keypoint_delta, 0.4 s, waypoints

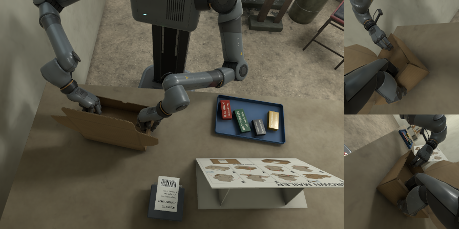R -295 877 415, -7 94 -32, 97 -2 -26, 4, tips 16 38 121, 25 59 123, 6 60 123, -14 43 56. L -55 880 355, -3 94 -33, 99 -2 -16, 4, tips 15 -33 122, 24 -53 123, 6 -54 122, -14 -43 56. Base. Camera 921, 4 90 43, 100 -5 0

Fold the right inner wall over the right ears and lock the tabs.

R503515495496501507487503509t503515495i499493497m500494497r500499501 L499509498497502504506502502t504483494i499507497m500506497r500501500
